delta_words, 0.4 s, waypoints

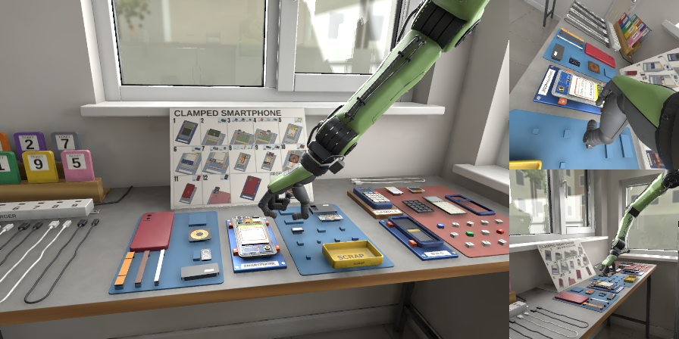R 76 329 610, 4 100 0, -98 4 19, 20, tips 17 22 106, 17 71 107, 6 44 74, -10 40 66. Base. Camera 375, 1 32 95, 100 -2 0

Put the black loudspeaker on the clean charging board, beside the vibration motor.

R right 35 up 6 away 20 tipnear 1 ccw 20 tipleft 2 open 1t500500500i500500500m500500500r500500500 B500500500
